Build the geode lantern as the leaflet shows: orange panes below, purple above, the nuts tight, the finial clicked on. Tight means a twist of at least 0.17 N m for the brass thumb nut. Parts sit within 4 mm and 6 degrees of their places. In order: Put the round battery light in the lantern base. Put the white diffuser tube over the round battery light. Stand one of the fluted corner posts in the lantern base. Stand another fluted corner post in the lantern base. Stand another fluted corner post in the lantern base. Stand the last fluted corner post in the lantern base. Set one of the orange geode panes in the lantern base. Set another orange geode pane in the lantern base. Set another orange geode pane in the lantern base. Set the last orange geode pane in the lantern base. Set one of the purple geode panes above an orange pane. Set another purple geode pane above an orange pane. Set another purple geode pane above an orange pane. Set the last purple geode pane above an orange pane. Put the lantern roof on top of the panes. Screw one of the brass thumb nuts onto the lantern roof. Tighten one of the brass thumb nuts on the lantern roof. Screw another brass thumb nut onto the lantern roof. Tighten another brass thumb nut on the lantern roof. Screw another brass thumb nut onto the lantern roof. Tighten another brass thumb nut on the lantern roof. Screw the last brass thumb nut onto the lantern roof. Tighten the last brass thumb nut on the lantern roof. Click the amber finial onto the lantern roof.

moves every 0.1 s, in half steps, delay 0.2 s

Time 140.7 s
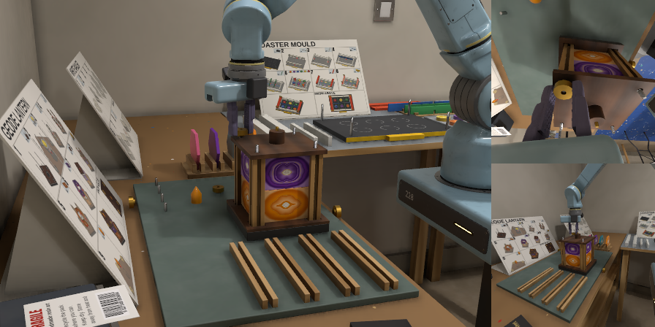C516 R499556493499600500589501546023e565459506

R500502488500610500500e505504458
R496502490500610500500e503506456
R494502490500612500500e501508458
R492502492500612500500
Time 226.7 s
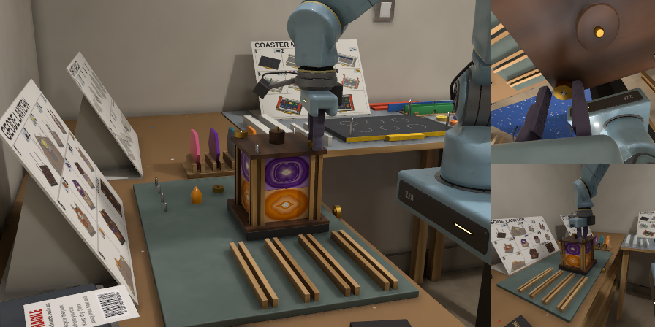C516 R528558476500600500485500599029e594462462

R490500496500408500500
R490498492500402500500
R492498492500402500500
R494500490500404500500
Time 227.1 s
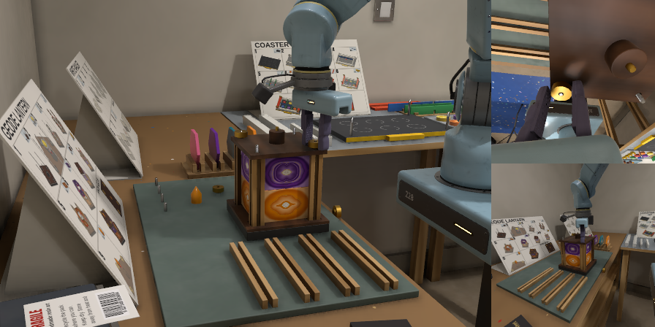C516 R526558475500600500427500568029e591458471

R496500488500404500500
R500500490500422500500
R504500494500444500500
R504500496500472498500
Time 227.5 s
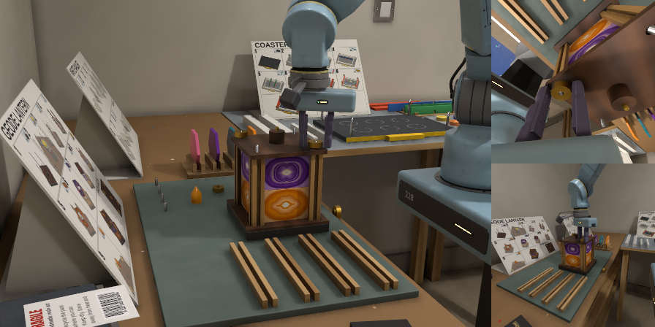C516 R525558473499600500400499506029e588456478

hold
R500500500500500500500
R500500500
R500500500500500500470
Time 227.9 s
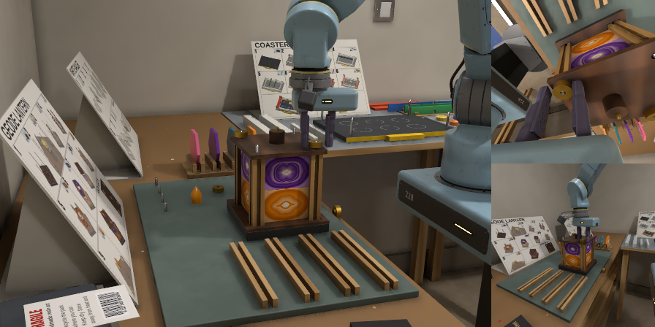C516 R525558473500600500400500493029e588455479

hold
hold
hold
R498500500500504500500
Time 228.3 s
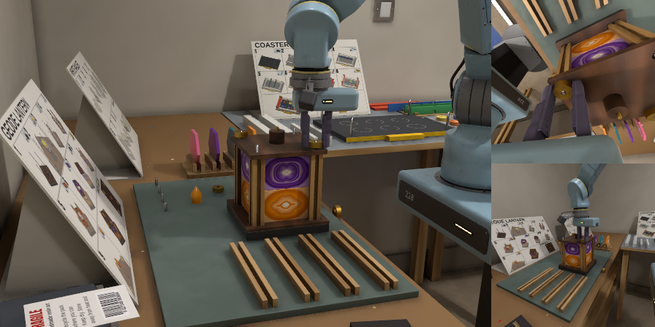C516 R526558473500600500400500493022e588455479

R498500502500516500500
R500502502500528500500
R500502504500536500500
R500502504500538500500
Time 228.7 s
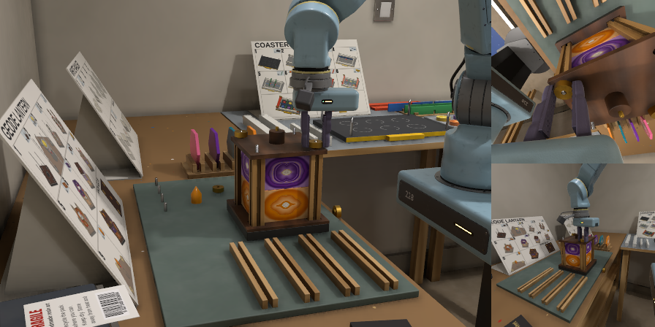C516 R526558473500600500400500504022e588455478

R500502504500538502500
R500502504500536502500
R500502504500536500500
R500502504500538500500
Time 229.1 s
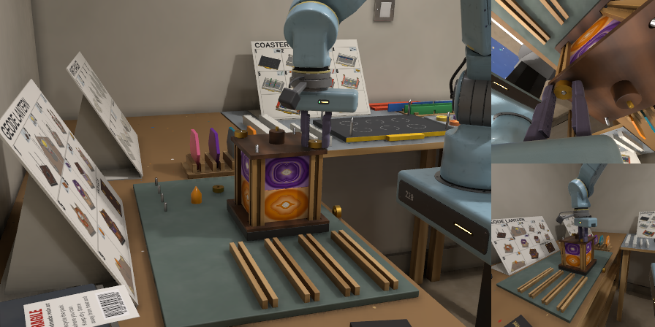C516 R526558474500600500405500531022e589456476

R500502504500538500500
R500502504500536500500
R502502504500538500500
R502502504500536500500
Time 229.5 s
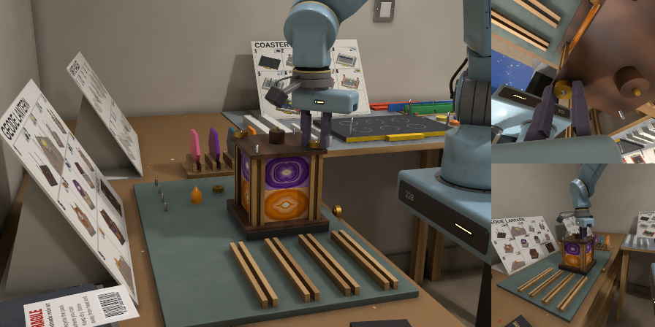C516 R526558475500600500417500555022e590457473

R500502502500528500500
R500502502500518500500
R500502502500514500500
R500502502500514500500
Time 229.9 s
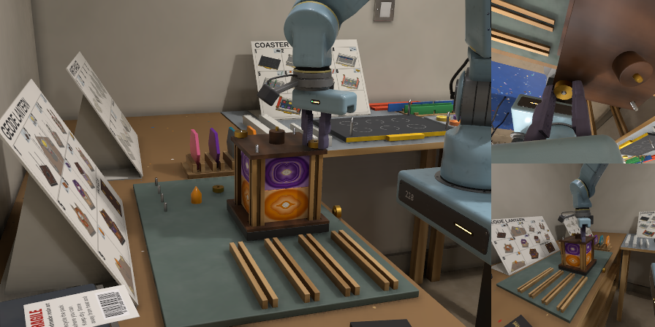C516 R526558475500600499429501570022e591458471

R500502502500516502500
R500502502500514502500
R500502502502510500500
R500500500500498500500
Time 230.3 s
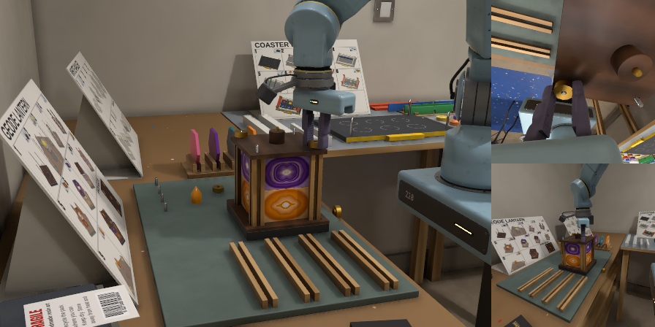C516 R527558475500600499435501576022e592458470

hold
hold
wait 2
R500500500500498500516
hold
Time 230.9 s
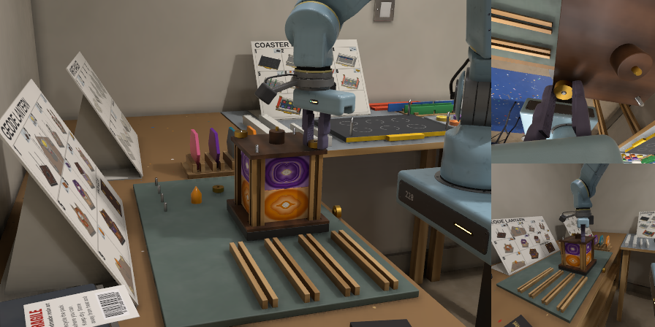C516 R527558475500600499435500576022e592458470

hold
hold
hold
hold
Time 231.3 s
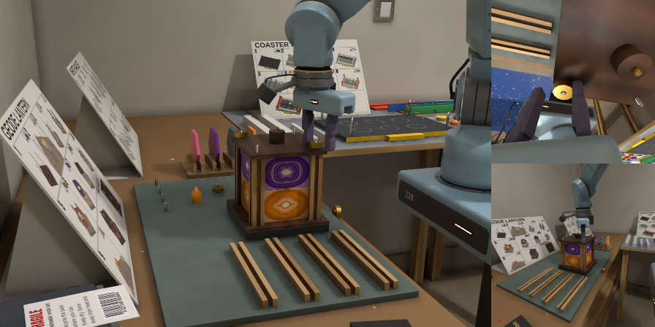C516 R527558475500600499435500576038e592458470

R498476502
R496450504
R494434506500492500500
R490440510500480500500
R478466524500460500500
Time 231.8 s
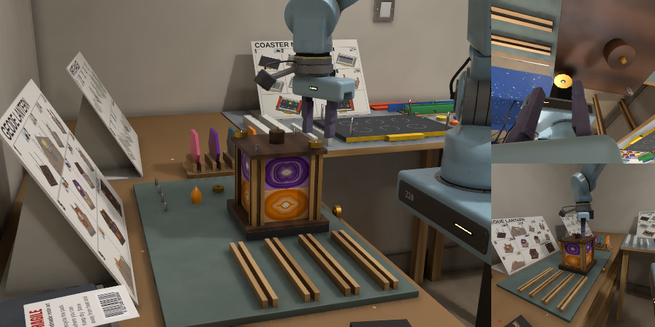C516 R526549476500600499433500574038e595455475

R465496537500440500500
R457516541500426500500
R457520543500422500500
R457520545502420500500
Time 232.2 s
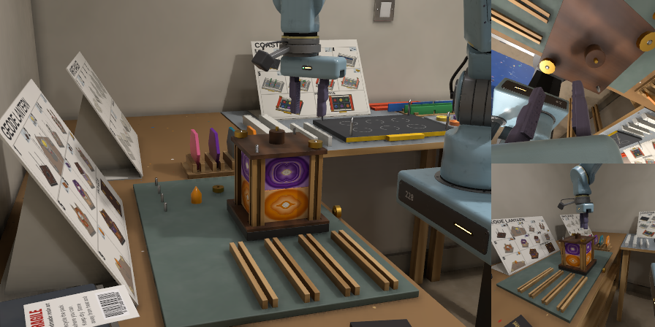C516 R519546483500600499408500540038e589454482

R457520547502420500500
R457520545500418500500
R457520545500418500500
R455520545500418500500
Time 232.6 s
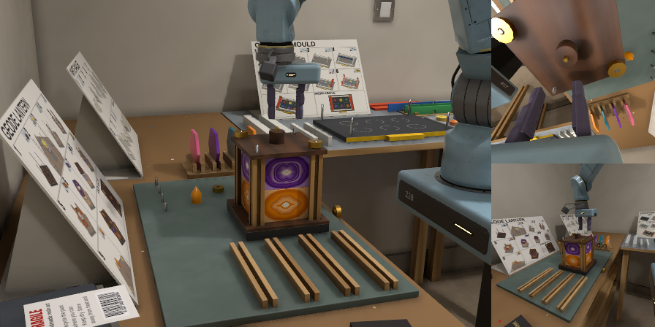C516 R509550493500600500402500480038e578456488

R455520545500418500500
R455520547500420500500
R457520547500420502500
R457520545500418502500
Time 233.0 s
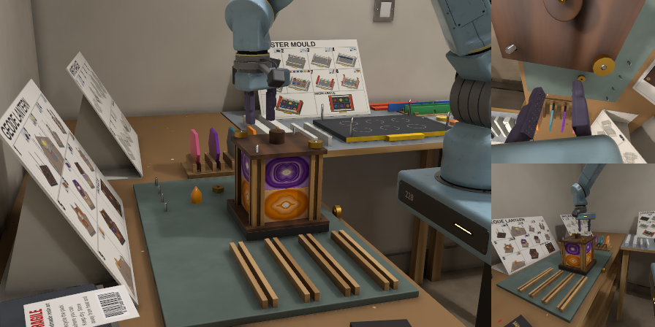C516 R499554503500600500432500426038e567460495

R457520545500418500500
R455522545500418500500
R457526543500422500500
R465546537500434500500
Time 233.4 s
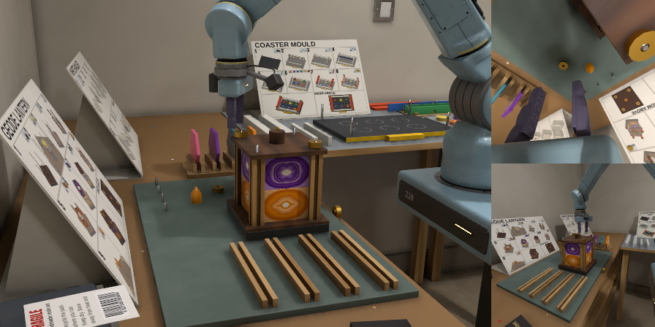C516 R490559513500600500489500401038e558464505

R474570528500450502500
R486592516500472502500
R496602506500490500500e452548501
R500592500500498500500e458544495
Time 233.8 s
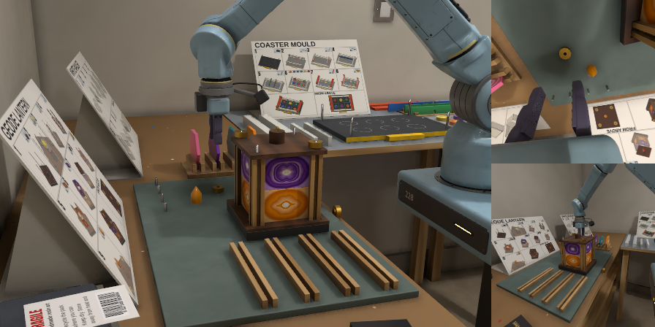C516 R483573519500600500527500404038e547473512

R500566500e472534498
R502532500
hold
R500500500
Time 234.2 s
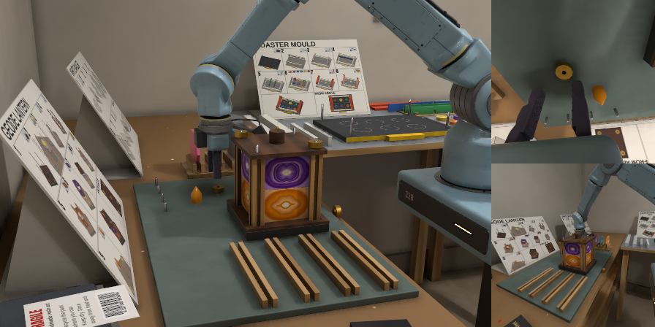C516 R483588519500600500528500404038e541480511

R500500500
R500504500
R506514496
R512528496
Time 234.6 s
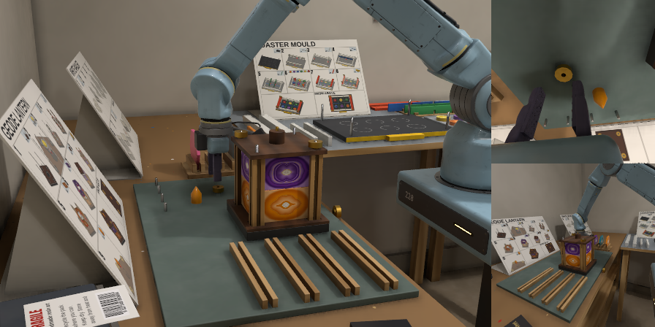C516 R483588519499600500528500404038e541480511

R508534500
R502530506
R498516504
hold
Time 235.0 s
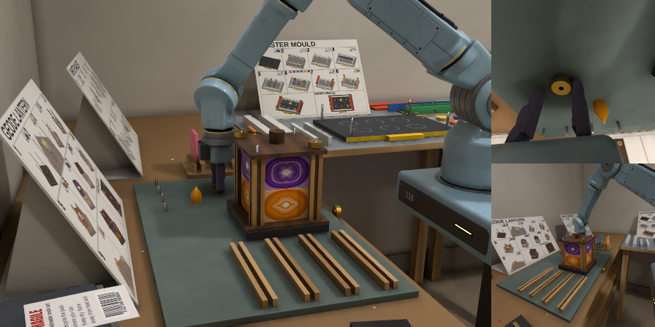C516 R485595519500600500528500404038e538483512

R500500500
hold
R500500500500500500462
hold
hold
